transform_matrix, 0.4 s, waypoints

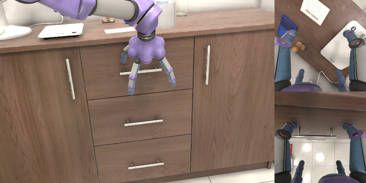R 732 1 101, 29 39 -87, 35 -89 -28, 195, tips 0 -109 178, 107 2 180, 0 109 179, -109 0 179. L 662 354 341, 27 4 -96, -56 -81 -19, 195, tips 0 110 179, 110 0 179, 0 -110 179, -110 0 179. Camera 120 -779 475, 53 74 -42, 80 -60 -6
right matrix: 0.891 0.351 0.290 0.732 0.224 -0.893 0.391 0.001 0.396 -0.283 -0.874 0.101; gripper: 0.195; thumb: 0.000 -0.109 0.178; index: 0.107 0.002 0.180; middle: 0.000 0.109 0.179; ring: -0.109 0.000 0.179
left matrix: 0.786 -0.556 0.269 0.662 -0.586 -0.809 0.043 0.354 0.194 -0.191 -0.962 0.341; gripper: 0.195; thumb: 0.000 0.110 0.179; index: 0.110 0.000 0.179; middle: 0.000 -0.110 0.179; ring: -0.110 0.000 0.179

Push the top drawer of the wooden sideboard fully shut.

right matrix: 0.900 0.332 0.281 0.729 0.213 -0.900 0.380 -0.001 0.379 -0.282 -0.881 0.105; thumb: 0.000 -0.115 0.176; index: 0.120 -0.012 0.175
left matrix: 0.786 -0.556 0.268 0.661 -0.586 -0.809 0.042 0.356 0.194 -0.190 -0.962 0.340
